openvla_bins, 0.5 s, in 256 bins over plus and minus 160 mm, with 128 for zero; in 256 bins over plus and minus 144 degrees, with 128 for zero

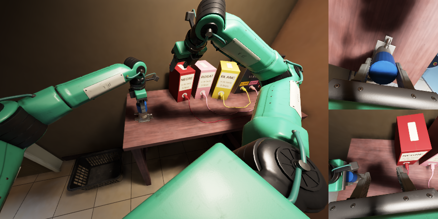R 63 -187 476, -26 21 94, 90 -30 31, 59. L -118 -14 580, -1 73 68, 36 64 -68, 52. Head -34 43. Camera 478, 0 -73 -68

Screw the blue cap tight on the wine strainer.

128 128 128 128 128 128 137 128 128 128 128 170 167 110 128 128
